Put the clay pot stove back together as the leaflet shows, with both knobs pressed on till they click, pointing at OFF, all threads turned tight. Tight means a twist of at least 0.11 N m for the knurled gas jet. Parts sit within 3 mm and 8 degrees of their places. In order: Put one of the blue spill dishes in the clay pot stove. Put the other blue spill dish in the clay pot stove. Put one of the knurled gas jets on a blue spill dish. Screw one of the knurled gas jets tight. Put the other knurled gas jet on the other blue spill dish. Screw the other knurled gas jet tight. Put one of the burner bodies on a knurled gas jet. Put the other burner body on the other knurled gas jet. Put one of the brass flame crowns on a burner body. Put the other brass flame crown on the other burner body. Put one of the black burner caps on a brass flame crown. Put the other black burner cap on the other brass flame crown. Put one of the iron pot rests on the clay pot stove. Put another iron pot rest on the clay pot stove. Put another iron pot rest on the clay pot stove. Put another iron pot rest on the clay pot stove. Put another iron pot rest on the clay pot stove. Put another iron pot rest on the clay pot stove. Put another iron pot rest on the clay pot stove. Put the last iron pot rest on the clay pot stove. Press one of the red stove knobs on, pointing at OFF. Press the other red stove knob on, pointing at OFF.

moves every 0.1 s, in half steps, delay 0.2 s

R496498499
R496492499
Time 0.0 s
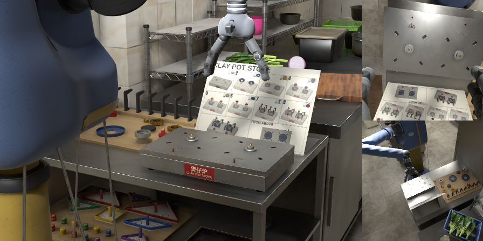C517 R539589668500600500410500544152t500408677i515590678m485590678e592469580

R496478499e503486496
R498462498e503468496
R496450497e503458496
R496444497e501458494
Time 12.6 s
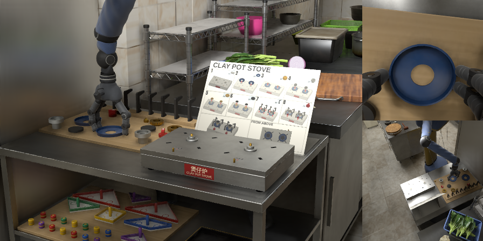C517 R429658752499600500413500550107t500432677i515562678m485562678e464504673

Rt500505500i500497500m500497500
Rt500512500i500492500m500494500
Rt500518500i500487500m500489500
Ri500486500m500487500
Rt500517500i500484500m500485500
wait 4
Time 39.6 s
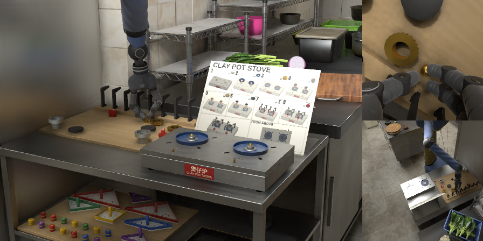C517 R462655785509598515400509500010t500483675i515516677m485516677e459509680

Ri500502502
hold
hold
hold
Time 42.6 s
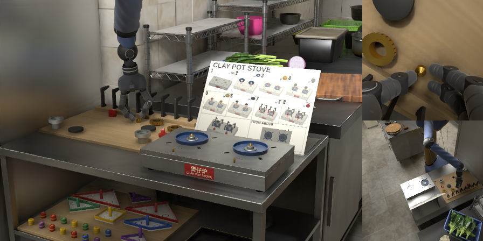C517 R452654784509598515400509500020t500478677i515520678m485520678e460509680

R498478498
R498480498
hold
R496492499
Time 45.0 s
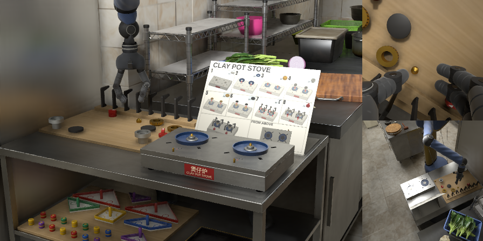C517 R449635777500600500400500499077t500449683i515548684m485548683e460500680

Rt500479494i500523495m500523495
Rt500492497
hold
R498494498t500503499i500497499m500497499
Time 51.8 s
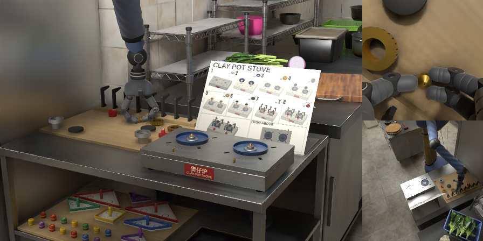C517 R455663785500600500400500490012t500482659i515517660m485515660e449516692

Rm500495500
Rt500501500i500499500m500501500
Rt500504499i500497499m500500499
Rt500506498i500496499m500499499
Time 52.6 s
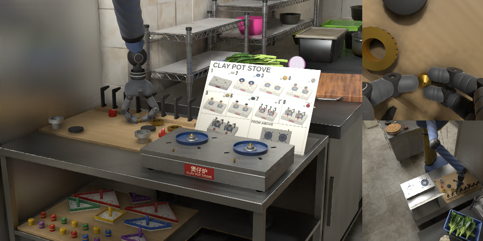C517 R455663785500600500400500490009t500483658i515516660m485512659e449516692

hold
hold
hold
R501474494500498500500
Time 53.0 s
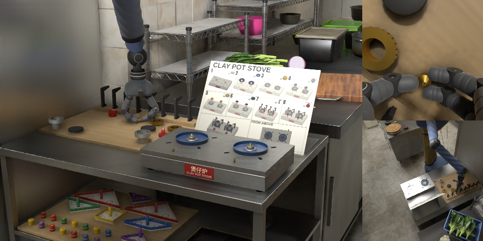C517 R455663785500600500400500490008t500483658i515516660m485511659e449516692

R505452483500496500500
R520440451500488500500
R536446415500478500500
R548456390500468500500
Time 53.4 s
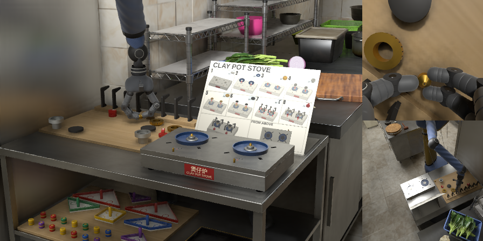C517 R458654777501600500401501484008t500483658i515516660m485511659e455510686

R551470381500460502500e557464406
R556478379498454502500
R559480384498450500500
R565480385500446500500
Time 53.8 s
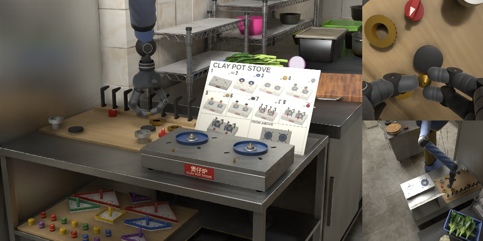C517 R468649756500600501409501459008t500483658i515516660m485511659e469501664

R569480385500442502500
R574478388498440502500
R576480391498440500500
R579480397500438500500
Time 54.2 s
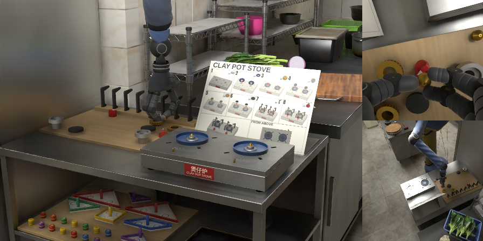C517 R484645731500600500435500424008t500483658i515516660m485511659e478498640

R583480398500436500500
R587478400500436500500
R589478401498438500500
R586478402498440500500
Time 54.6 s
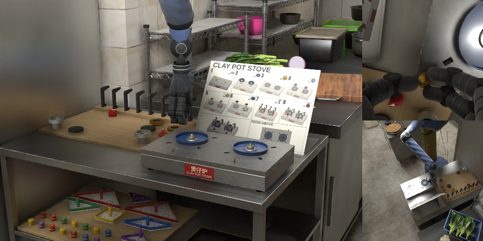C517 R505641706500600501482501402008t500483658i515516660m485511659e482497617

R588478403500440500500
R588478403500442500500
R589480401500446500500
R586480402500452498500
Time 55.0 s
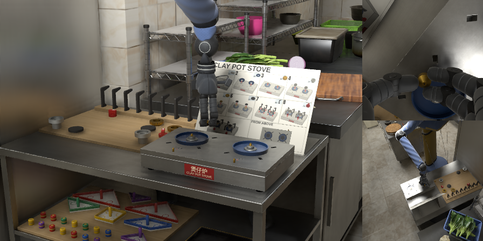C517 R522637688499600500521501402008t500483658i515516660m485511659e482497600

R584482404500456498500
R576488415498462500500
R566498425498470500500
R551512443500480498500e499508508
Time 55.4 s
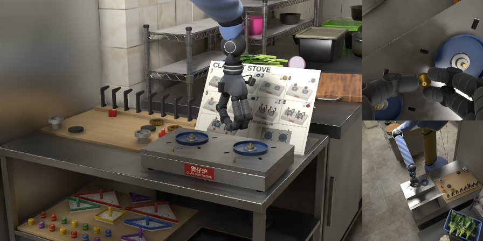C517 R541635668499600500552501415008t500483658i515516660m485511659e482496590

R535522457500488498500
R518524476500494498500
R504522488
R498512498
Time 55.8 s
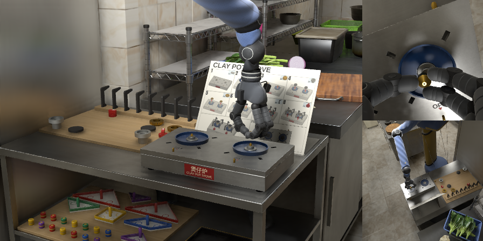C517 R550640658499600500561501421008t500483658i515516660m485511659e482497591

hold
Ri500494498
hold
hold
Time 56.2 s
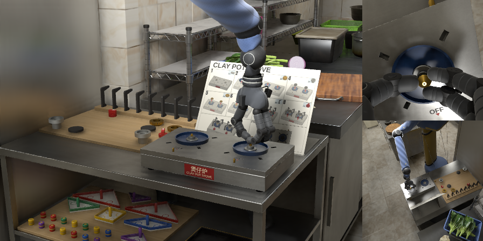C517 R550641658500600500561500421008t500483658i515516660m485511659e482497592

R496496497
hold
R494496499
hold
hold
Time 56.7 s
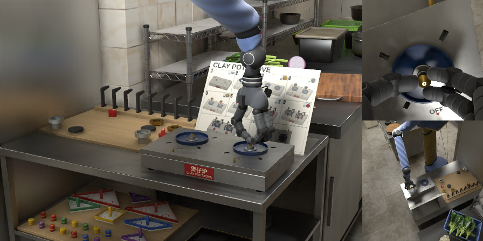C517 R550641658500600500561500421008t500483658i515515660m485511659e482497591

hold
R497496495498500498500
R493496495495500495500
R493498495495500495500
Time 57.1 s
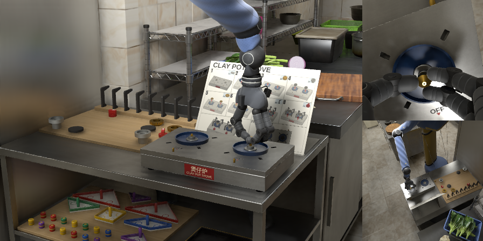C517 R549642658501600499561499421008t500483658i515515660m485511659e482497591

R494502497
R496504497
R498504498
R496504497
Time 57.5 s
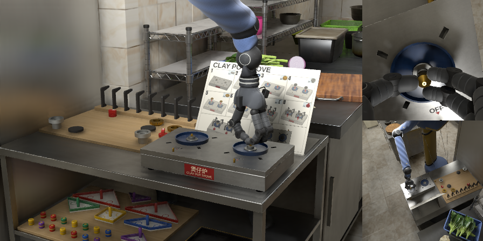C517 R549643658503600497561496421008t500483658i515515660m485511659e482497592

R496504497
R498492498
hold
hold
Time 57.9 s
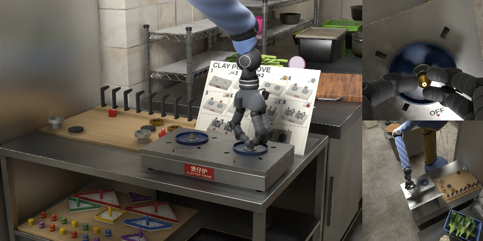C517 R549643658503600497561496421008t500482658i515515661m485511659e482497592

Rt500505498i500494496m500498500
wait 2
R496496499504540503500t500506498i500493496
R498496500506580503500t500507497i500492495m500497498
R498496500506596503500m500496498
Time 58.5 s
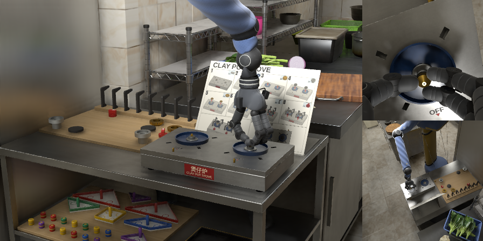C517 R549643658502600498552498414008t500483658i515515660m485511660e482497592

R498496500502596500500
R498496500500596500500
R498496500500596500500e501510520
R498496500500598500500
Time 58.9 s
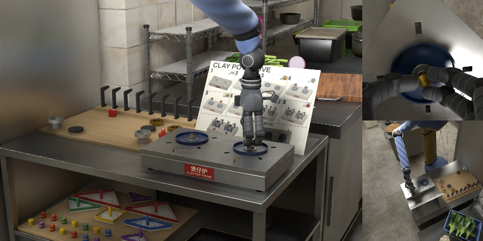C517 R549643658500600500482500402007t500483658i515515660m485510659e482497592

R498496500500600498500
R498496500500598498500
R500496500500596500500
R500496500500596500500e499508522
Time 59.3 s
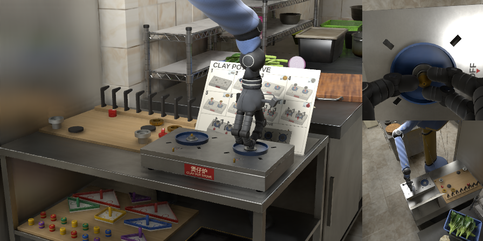C517 R550643658500600500421500439007t500483658i515515660m485510659e482498592

R498496500500598500500
R500496498500602498500
R498496498500598498500
R498496498500596500500
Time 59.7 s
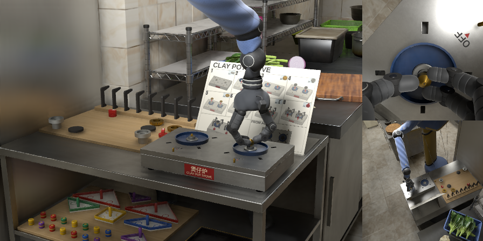C517 R550643658500600500400500498007t500483658i515516660m485510659e482499592

R498496498500596500500e501506520
R498496498500596500500
R498496498500598498500
R498496498500596498500
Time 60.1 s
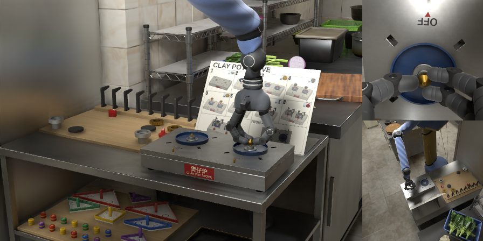C517 R550643658500600500424500565007t500483658i515515660m485510659e482501591

R498496498500596500500e501508518
R498496498500596500500
R498496498500602500500
R496496497500600500500m500498500
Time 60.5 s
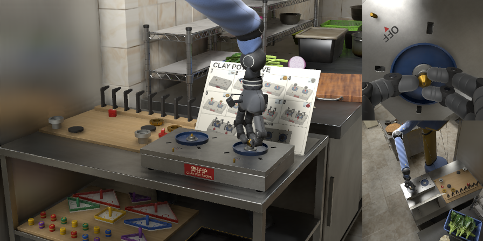C517 R550643657500600500484500599007t500483658i515515660m485510659e481502590

R496496497500596500500e503506517
R496496497500596500500
R496496497500598498500
R496496497498596500500e499508516
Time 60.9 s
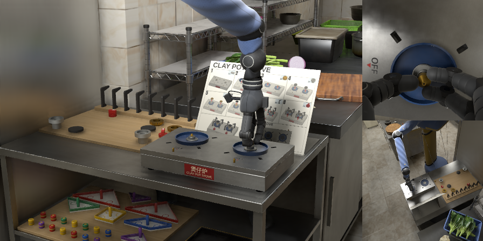C517 R550643657499600500563500577007t500483659i515515660m485510660e481504588

R496496497500596500500
R496496499500600500500t500504498i500495497m500499499
R496496497500598500500t500501500i500500499m500501500
R496496499500584500500t500499500i500502500m500502500
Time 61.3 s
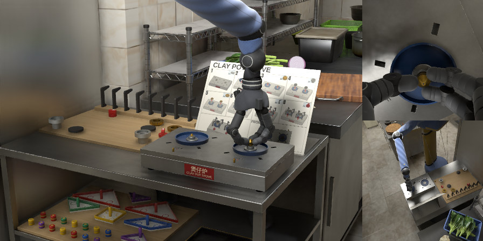C517 R549643657500600500597500524007t500482659i515515660m485510660e480508586

R496496499500548500500t500498500i500504500m500503500
R496496497500516500500t500497499i500505500m500504500
Rt500495500i500505500m500509500
Ri500503500m500510500
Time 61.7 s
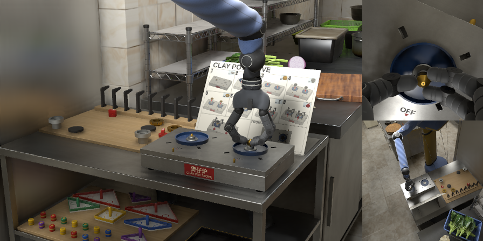C517 R549643657500600500597500476012t500480659i515517660m485512660e480509586

Rt500498500m500507500
R494496497500478500500t500501499m500503500
R494494497500438500500t500502499
R496494497500412500500t500502500
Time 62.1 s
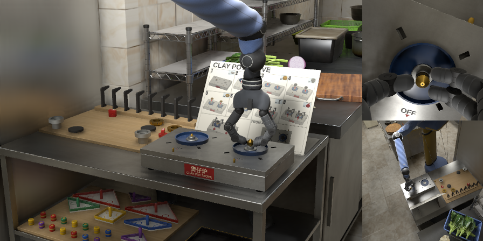C517 R549644657500600500598500482022t500476658i515521660m485521660e480508586

R497496495500404500500
R498496498502402500500e504484525
R498496498500402500500
R498494498500404500500
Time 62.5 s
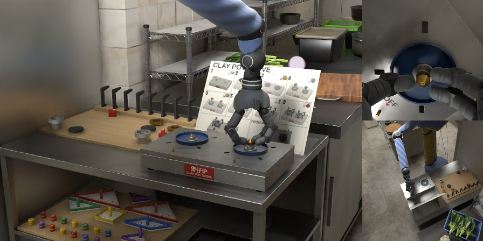C517 R550643657500600500587500549020t500478658i515521660m485521660e481504588

R496496497500404500500
R498496498500404500500e504492527
R498496498500402500500
R498494500502404500500
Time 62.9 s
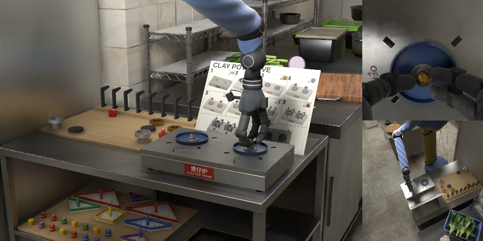C517 R550643657500600500540500591020t500478658i515521660m485521660e481502590

R496496497500404500500
R498496502500402500500
R497496504500402500500
R496496501500404500500e502498525
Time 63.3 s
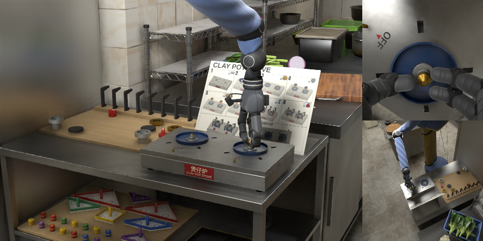C517 R550643658500600500460500592020t500478658i515521660m485521660e482500591

R496496497500404500500
R496494497500404500500
R494496499500402500500
R494496501502402500500
